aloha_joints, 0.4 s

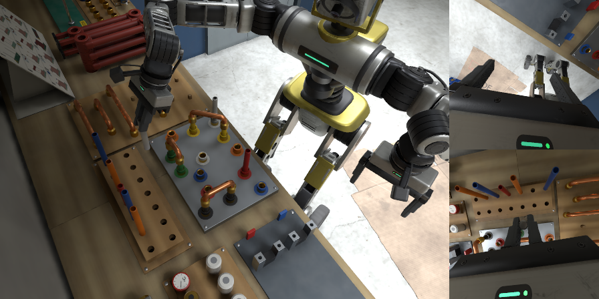R joints 96 44 -77 97 -105 96 62, 533 -219 1030, 40 -9 -91, -20 -98 0, 14. L joints 109 75 -79 122 -69 112 -129, 320 310 1043, 0 0 -100, 0 -100 0, 110. Torso joints 351. Base. Camera 827 283 1682, -46 -37 -81, -66 75 4
[1.904, 1.311, -1.386, 2.126, -1.211, 1.947, -2.249, 1.00, 1.680, 0.769, -1.339, 1.700, -1.838, 1.682, 1.084, 0.13, 0.351, 0.000, 0.000, 0.000]

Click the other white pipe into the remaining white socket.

[1.903, 1.312, -1.387, 2.128, -1.213, 1.945, -2.249, 1.00, 1.725, 0.766, -1.305, 2.005, -1.729, 1.781, 1.336, 0.00, 0.352, 0.000, 0.000, 0.000]
